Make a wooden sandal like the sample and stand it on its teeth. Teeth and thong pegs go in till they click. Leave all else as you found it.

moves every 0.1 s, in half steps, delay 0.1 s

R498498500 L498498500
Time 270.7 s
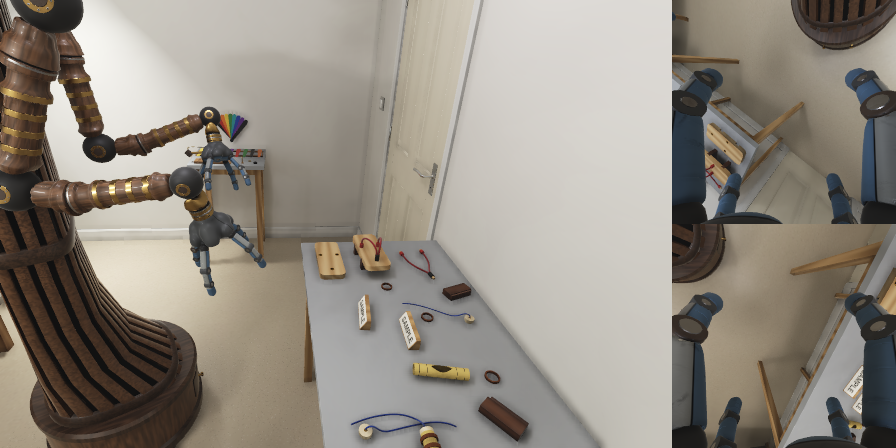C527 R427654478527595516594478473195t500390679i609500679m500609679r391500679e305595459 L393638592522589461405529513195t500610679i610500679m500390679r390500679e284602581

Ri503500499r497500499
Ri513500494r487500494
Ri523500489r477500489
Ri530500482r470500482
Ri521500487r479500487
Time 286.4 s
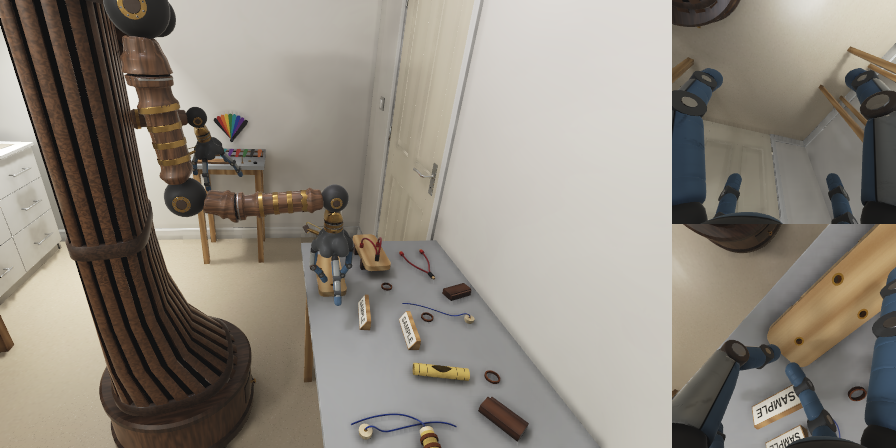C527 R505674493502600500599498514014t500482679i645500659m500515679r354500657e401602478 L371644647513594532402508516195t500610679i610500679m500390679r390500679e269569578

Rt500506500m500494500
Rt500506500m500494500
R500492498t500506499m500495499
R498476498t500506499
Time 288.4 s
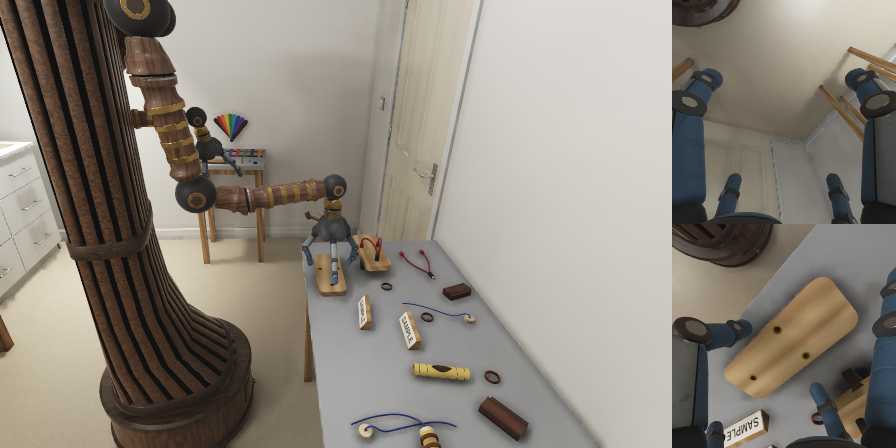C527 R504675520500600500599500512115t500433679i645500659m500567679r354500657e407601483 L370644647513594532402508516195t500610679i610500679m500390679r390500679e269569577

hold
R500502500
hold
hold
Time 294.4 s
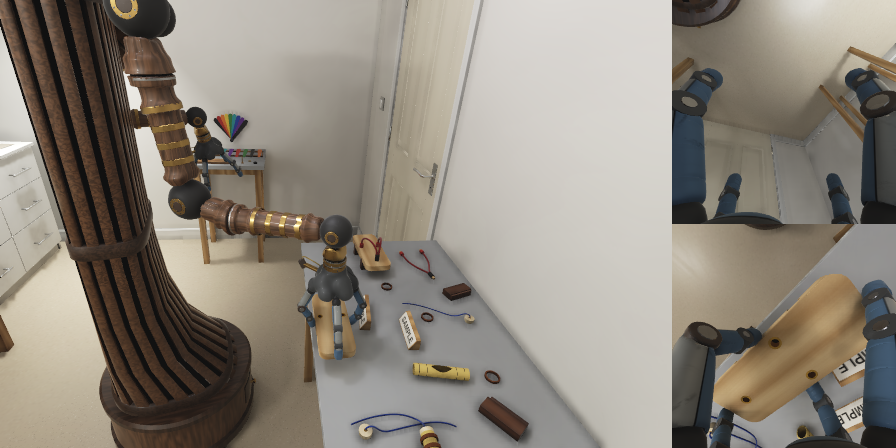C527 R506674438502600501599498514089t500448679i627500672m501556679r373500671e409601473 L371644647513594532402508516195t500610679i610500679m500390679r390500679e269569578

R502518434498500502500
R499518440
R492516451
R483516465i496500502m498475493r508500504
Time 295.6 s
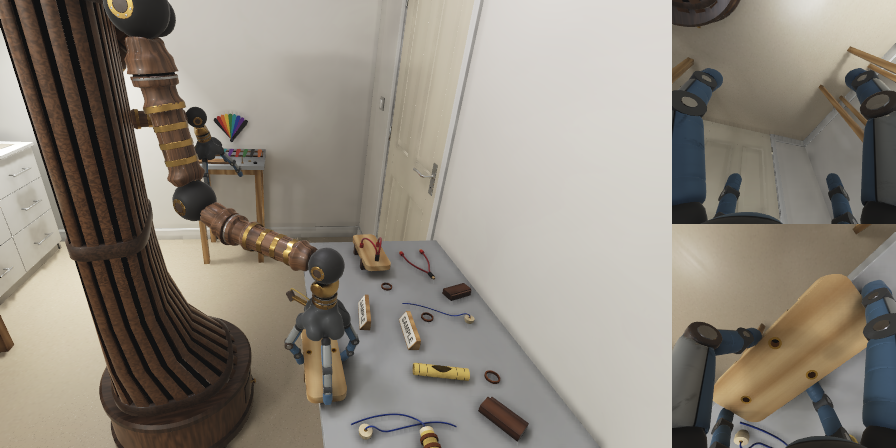C527 R500684419500600500599500514089t500448679i626500672m500556679r373500671e410601470 L371644647513594532402508516195t500610679i610500679m500390679r390500679e269569578

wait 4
R498498502
hold
hold
hold
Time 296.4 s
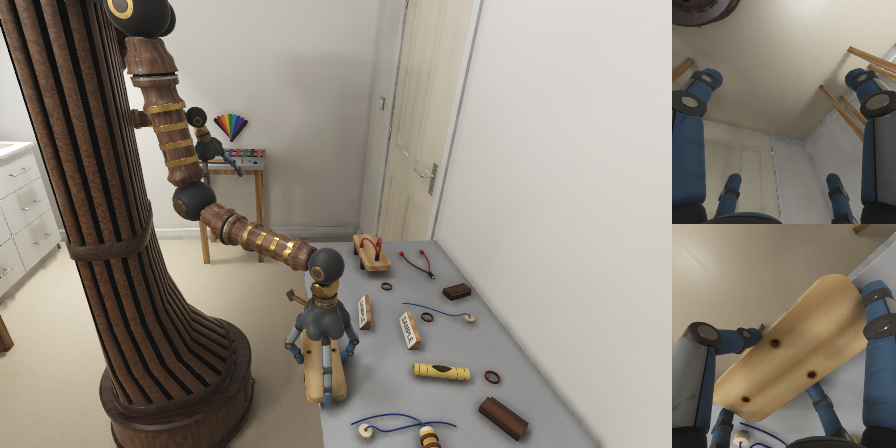C527 R500684419500600500599500514089t500448679i626500672m500556679r373500671e410601470 L371644647513594532402508516195t500610679i610500679m500390679r390500679e269569578

R498504498
R498508498
R498510498
R498508498500502500500t500512496i497500502m498481495r505500503
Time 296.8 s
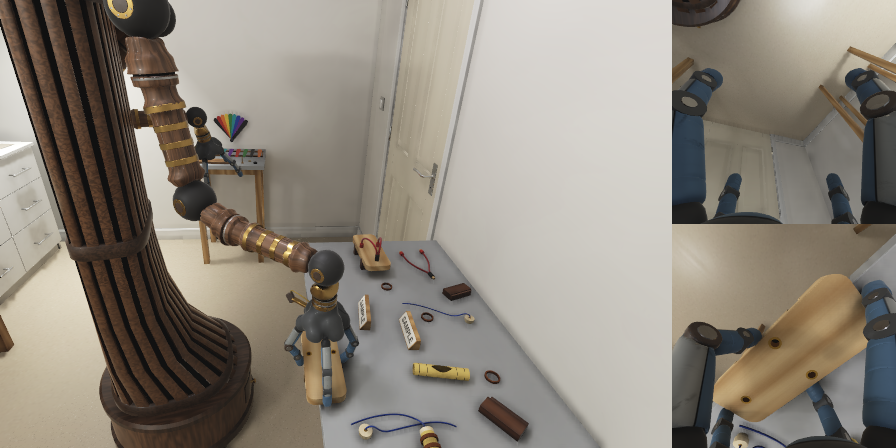C527 R500686419500600500599500514089t500448679i626500672m500556679r373500671e411601470 L371644647513594532402508516195t500610679i610500679m500390679r390500679e269569578

Rt500504499i499500501m499494499r502500501
R498500500t500499500i499500500m500501500r501500500
Rt500499500i499500500m500501500r501500500
Rt500498500m500501500
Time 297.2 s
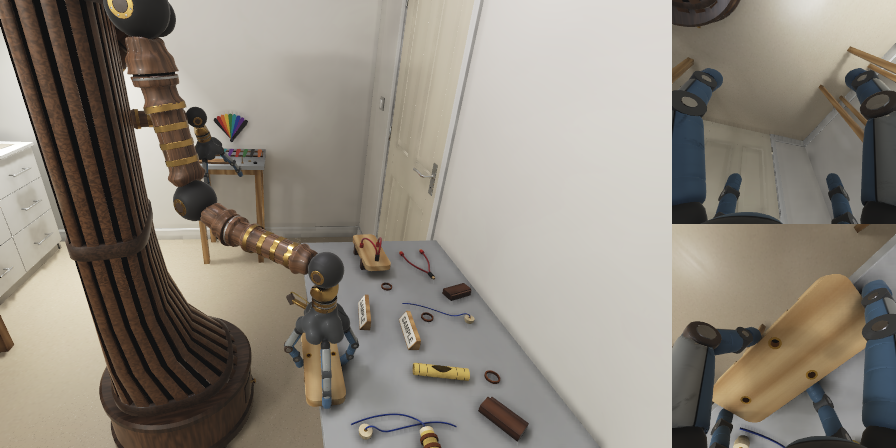C527 R500687419500600500599500513093t500446679i627500672m500558679r372500670e411601470 L371644647513594532402508516195t500610679i610500679m500390679r390500679e269569578

Rt500498500m500502500r501500501
Rt500493500i502500499m500505500r499500500
Rt500490500i509500494m500510500r489500494
Ri516500489m500511500r488500492
Ri514500489m500509500r488500491
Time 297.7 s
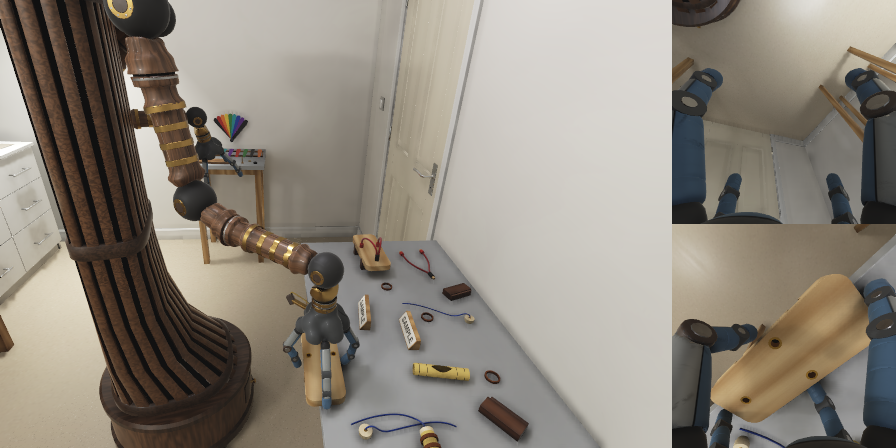C527 R500687419500600500599500513108t500437679i632500668m500565679r364500666e411601470 L371644647513594532402508516195t500610679i610500679m500390679r390500679e269569578

Ri509500492r492500494
Ri505500496
Rr498500498
R498498500i501500499m499500500
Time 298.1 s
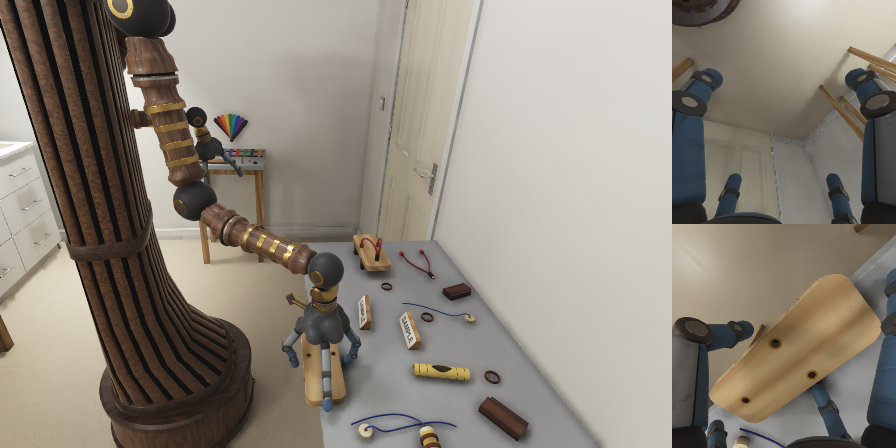C527 R500687419500600500599500513117t500435679i646500658m500571679r355500659e411601470 L371644647513594532402508516195t500610679i610500679m500390679r390500679e269569578

Rm499499500r497500497
R498496500i501500499m500496500
R498486500i503500497m500495500
R498472500
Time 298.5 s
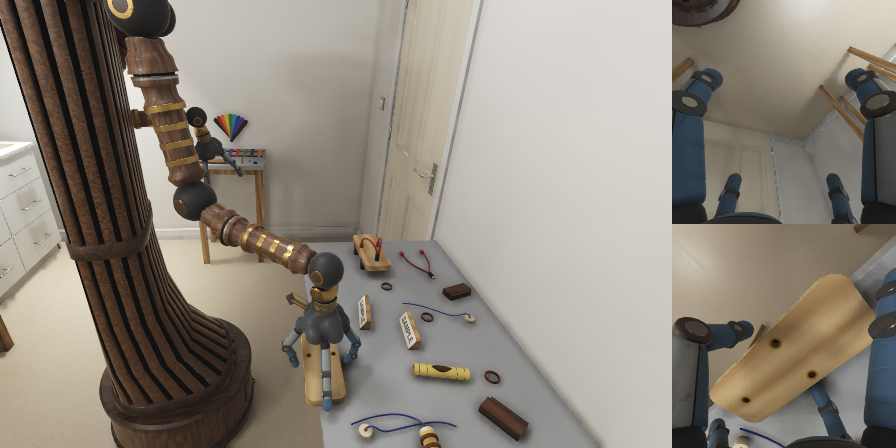C527 R500686419500600500599500513115t500435679i643500661m500569679r357500660e410601470 L371644647513594532402508516195t500610679i610500679m500390679r390500679e269569578

R498448502498500496500i504500496m500497500
R498426502495500490500
R494408503490500483500i503500497
R494398503488500477500
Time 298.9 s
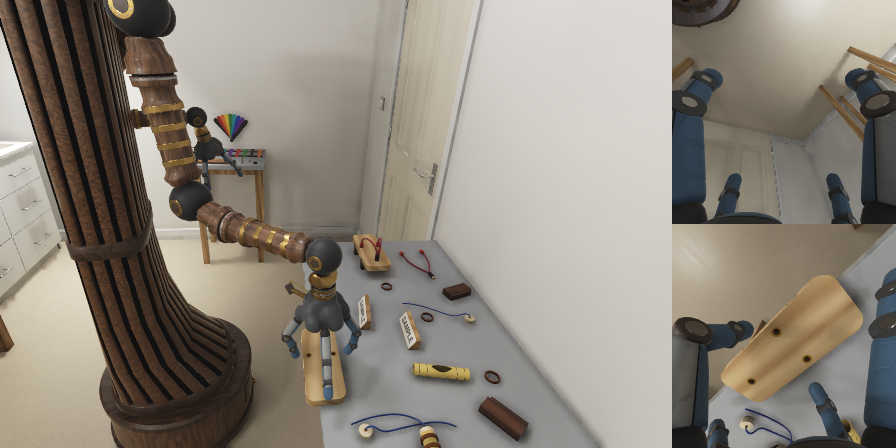C527 R500673419506600497599495513111t500435679i642500661m500566679r356500660e403602472 L371644647513594532402508516195t500610679i610500679m500390679r390500679e269569578

R494398503488498475500
R496404502488498475500i503500497
R498428502490500481500
R498456500495500488500i503500497
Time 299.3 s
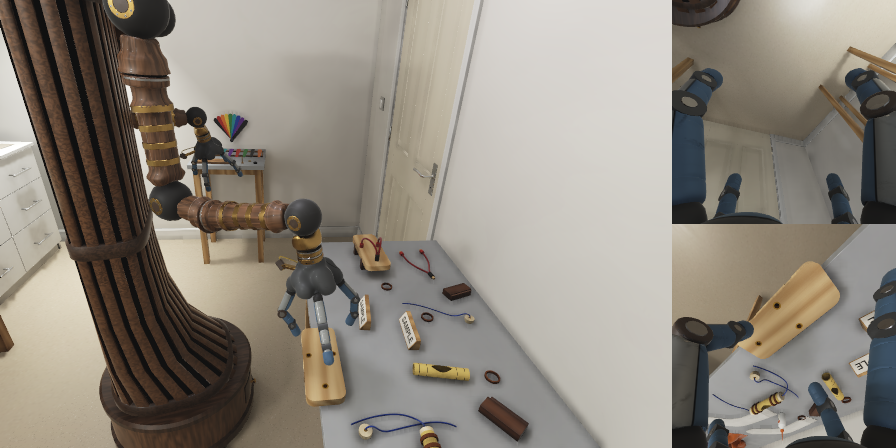C527 R500651419524596487596478515111t500435679i641500662m500565679r356500660e391603473 L371644647513594532402508516195t500610679i610500679m500390679r390500679e269569578

R500480500497500494500i503500497
Ri503500497
R500500500i503500497
Ri503500497
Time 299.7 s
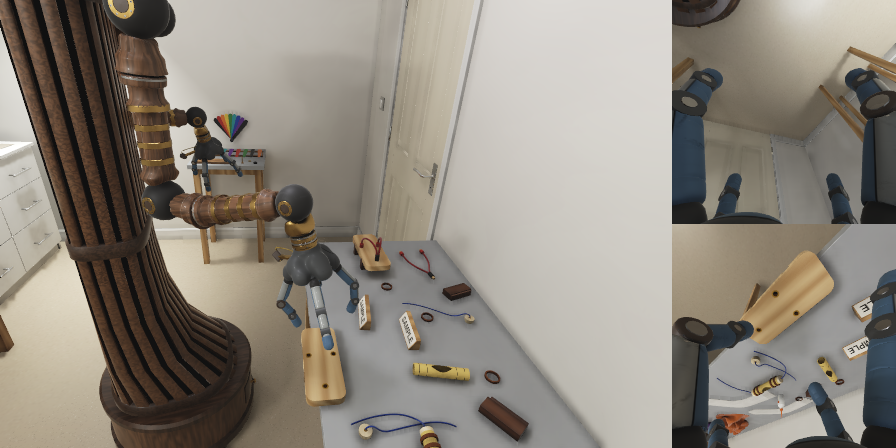C527 R500648419527595485596475515111t500435679i638500664m500565679r356500660e389603473 L371644647513594532402508516195t500610679i610500679m500390679r390500679e269569578

Ri504500496 B500500501
B502501507
Ri506500495 B506503520
B511505534
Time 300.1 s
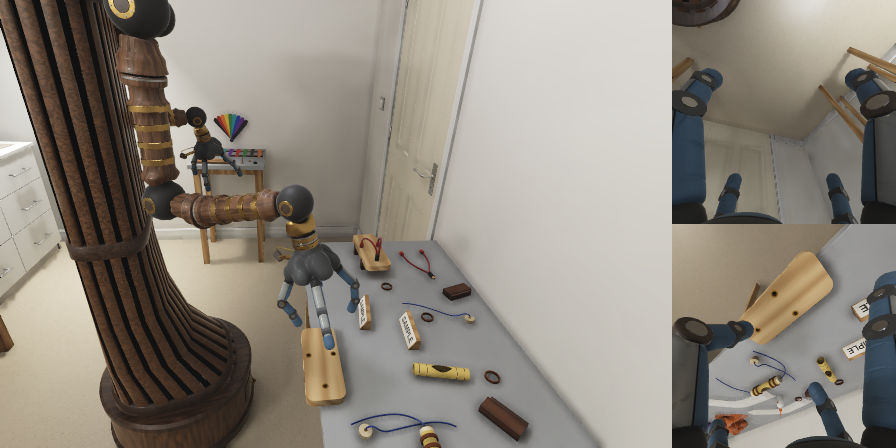C527 R502648421528595486595475517111t500435679i637500665m500565679r356500660e392603475 L369643647512594532401508514195t500610679i610500679m500390679r390500679e269569576

B515506546
Ri505500496 B518508556
Ri505500496 B520510564
Ri505500496 B521511569
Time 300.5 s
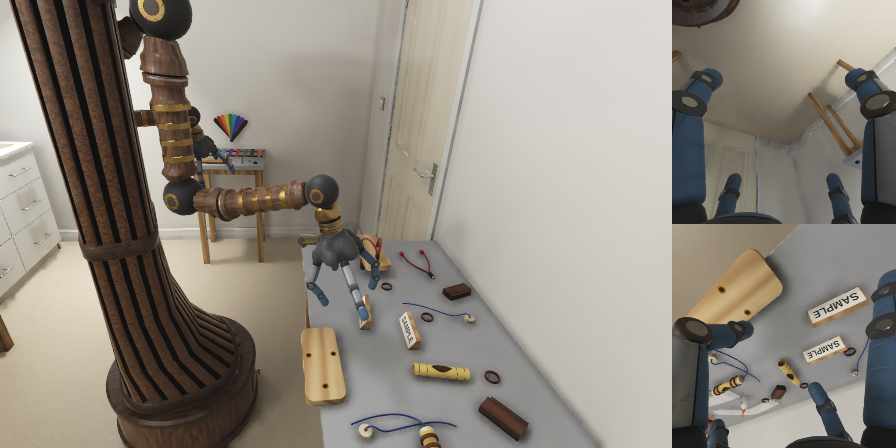C527 R522648451529595491592475531111t500435679i641500662m500565679r356500660e405603489 L356643654507594534400508499195t500610679i610500679m500390679r390500679e267569568

Ri504500496 B522511572
B522511572
B520510569
B519509563
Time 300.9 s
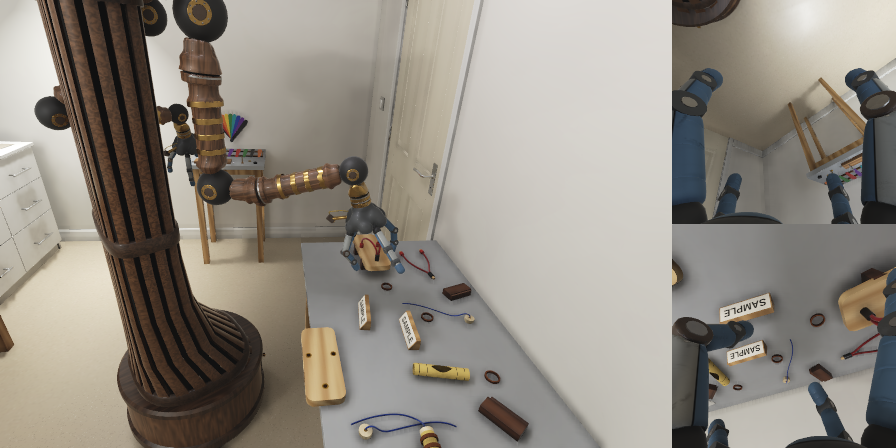C527 R541648499531595497583475551111t500435679i645500658m500565679r356500660e420603510 L335644661500594534403508477195t500610679i610500679m500390679r390500679e267569557

B517508555
B513507544
B509505532
B506502519
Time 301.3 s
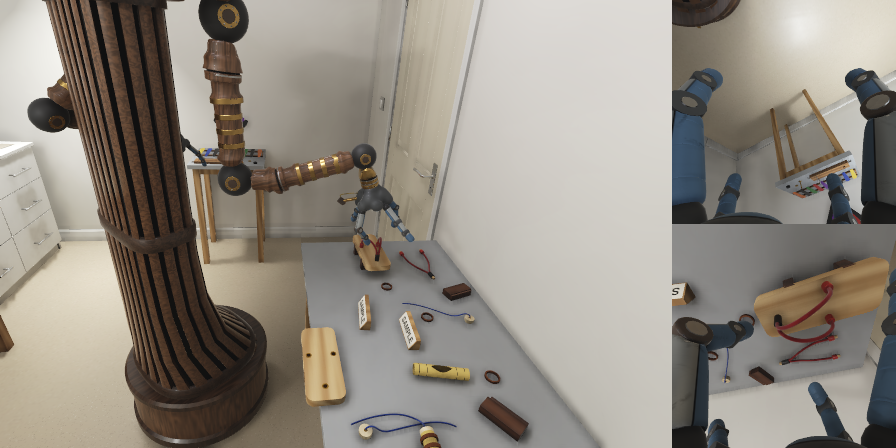C527 R548648535531595501574475563111t500435679i646500658m500565679r356500660e426603524 L319644662494594534408508462195t500610679i610500679m500390679r390500679e268568550

hold
hold
hold
hold
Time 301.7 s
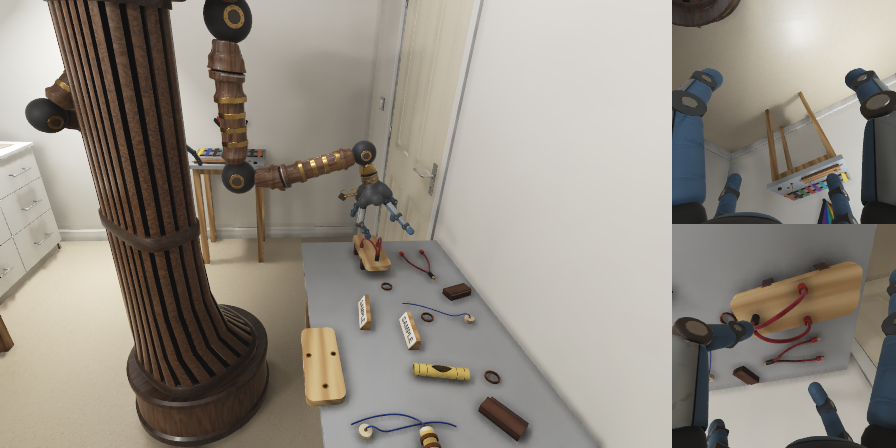C527 R549648539531595502572475564111t500435679i646500658m500565679r356500660e426603526 L317644662494594534409508460195t500610679i610500679m500390679r390500679e269569549

hold
hold
R502500504506514499500t500505500m500496500r498500498
R507500505512532501500t500510500m500490500
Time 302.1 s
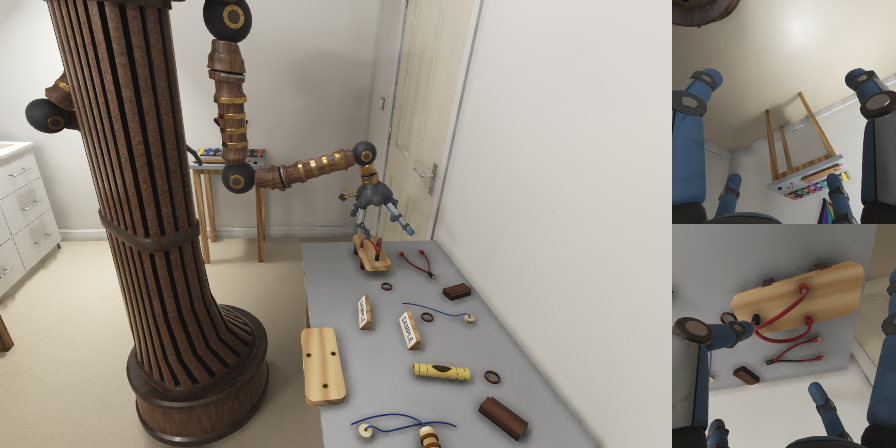C527 R549648540531595503573475563111t500435679i646500658m500565679r356500660e426603526 L317644662494594534409508460195t500610679i610500679m500390679r390500679e269569549

R511502511520554504500t500512500m500488500
R518504517527574506500t500512500m500488500
R522502520531584505500t500512500m500488500
R520504520531586505500t500512500m500488500
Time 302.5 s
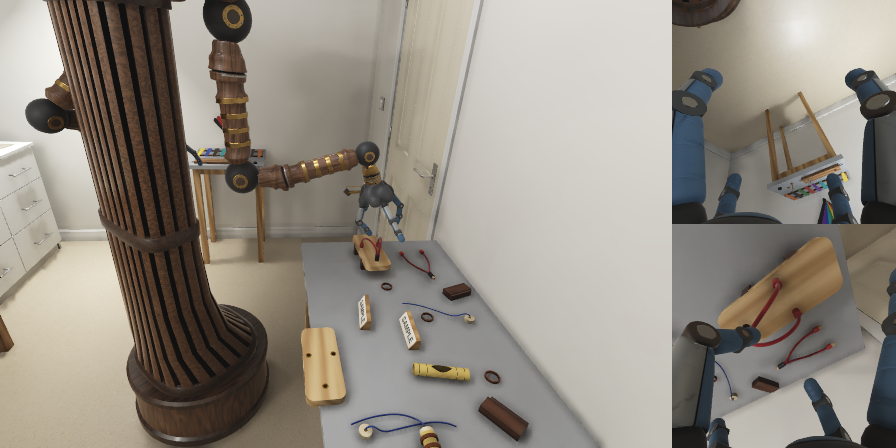C527 R552648543529595505594470518083t500450679i646500658m500552679r357500661e431603528 L317644662494594534409508460195t500610679i610500679m500390679r390500679e269569549

R520502520531586507500t500512500m500488500
R518502518531588507500t500512500m500488500
R520502518531588507500t500512500m500488500
R520504520531588509500t500512500m500487500
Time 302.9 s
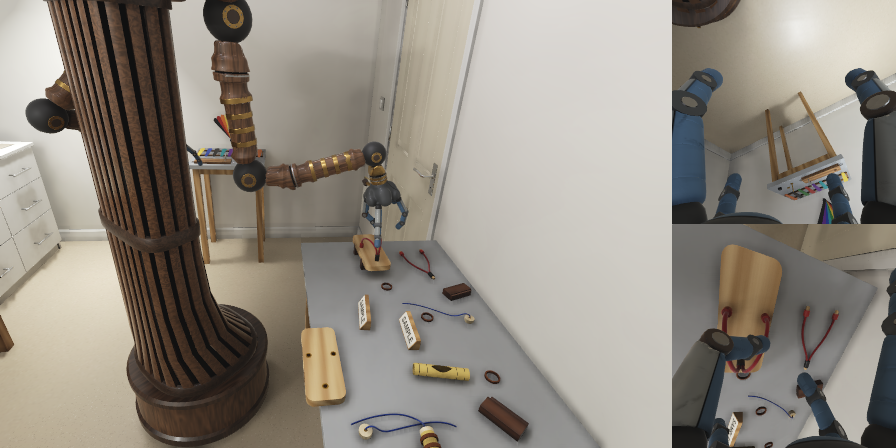C527 R557649547528596507583479448052t500466679i646500658m500537679r357500661e436602531 L317644662494594534409508460195t500610679i610500679m500390679r390500679e269569549

R520504520531588509500t500506500m500493500
R520502518531588509500t500504500m500494500
R520502518529588511500t500504499i500500501m500495498
R520502520529588511500t500508497i495500504m500489495r500500499
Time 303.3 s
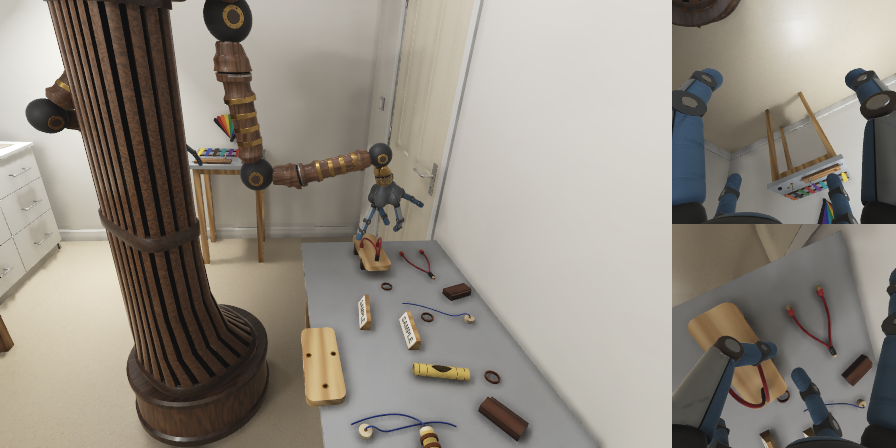C527 R561651552527596511531502405033t500475679i646500657m500527679r357500661e442601534 L317644662494594534409508460195t500610679i610500679m500390679r390500679e269569549

R518502520529588511500t500499500i499500500m500498500r495500496
R518504518529586513500t500497501i502500498r495500496
R520508518526582516500i505500496r495500496
R522516520522576518500i505500496r498500498
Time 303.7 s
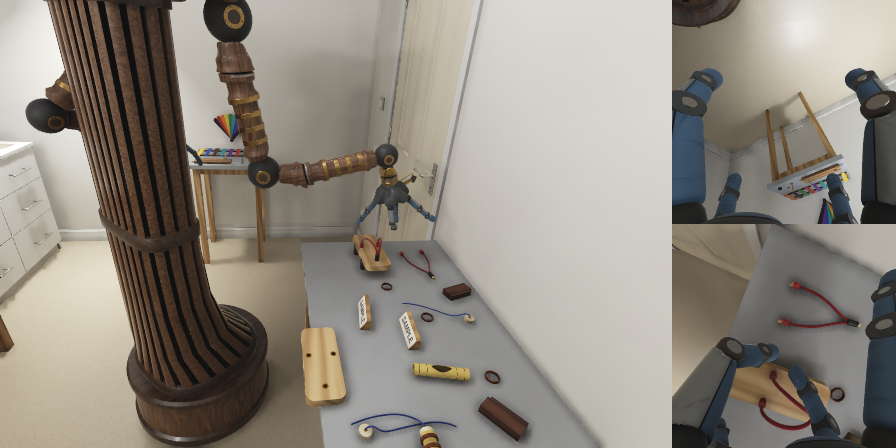C527 R566652557525596515464523410028t500476679i642500662m500523679r355500659e447600537 L317644662494594534409508460195t500610679i610500679m500390679r390500679e269569549

R528534522510554523500i504500497m500501500
R532554521501532530500r498500498
R534562521497514530500
R532560517495504529500
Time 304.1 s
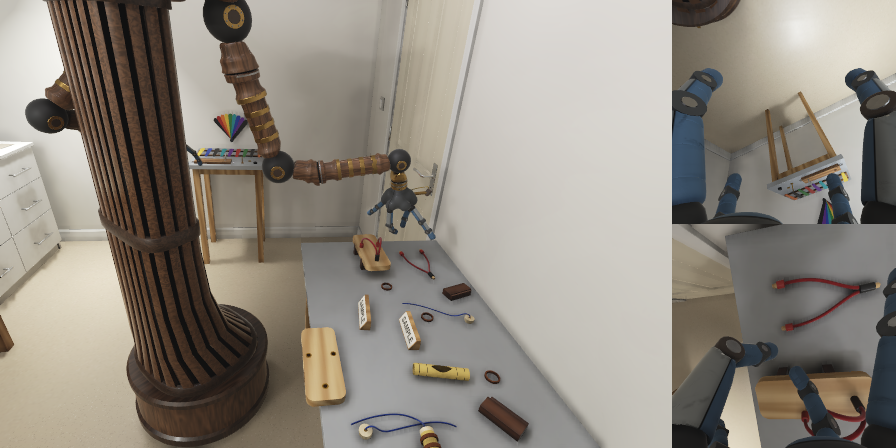C527 R572662562510599513430517431029t500475679i645500658m500524679r356500660e464594545 L317644662494594534409508460195t500610679i610500679m500390679r390500679e269569549

R525552514494500525500
R517538511494498519500
R509524507495498512500
hold
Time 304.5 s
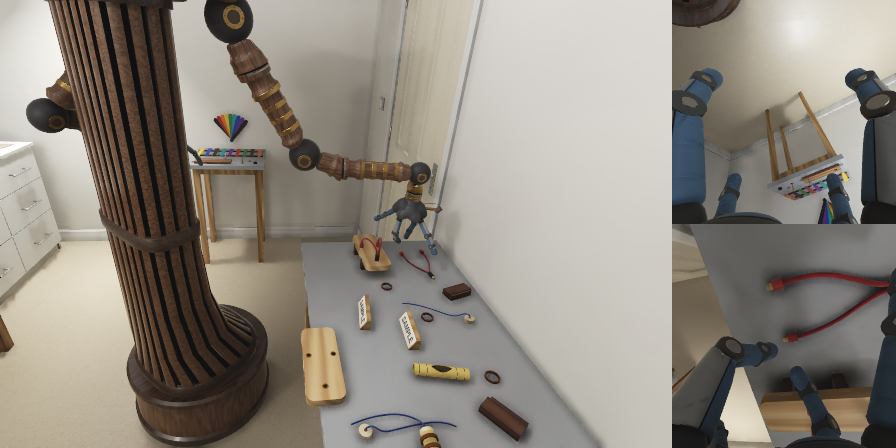C527 R577673565492599509428501430030t500475679i646500657m500525679r356500659e481585550 L317644662494594534409508460195t500610679i610500679m500390679r390500679e269568549

hold
hold
R498498500
R498504498500508500500
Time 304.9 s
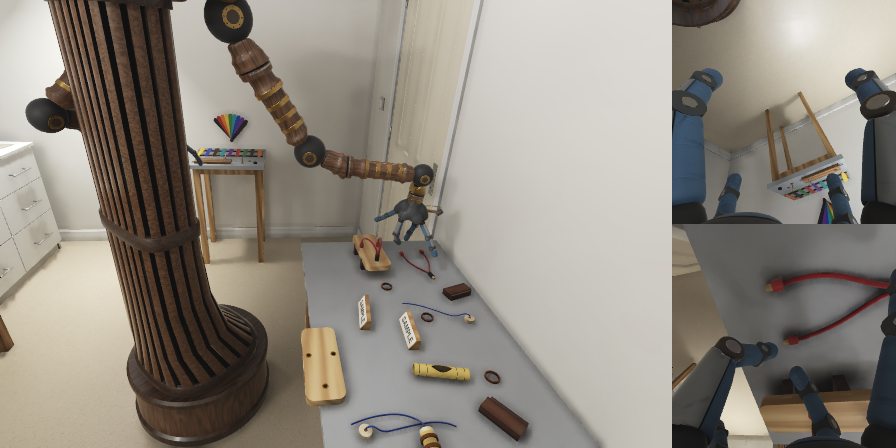C527 R577673565491599509428500430030t500475679i646500657m500525679r356500659e481585550 L317644662494594534409508460195t500610679i610500679m500390679r390500679e269568549

R499510494500524498500
R501520488500540498500
R500534482500556500500
R501540484500556498500
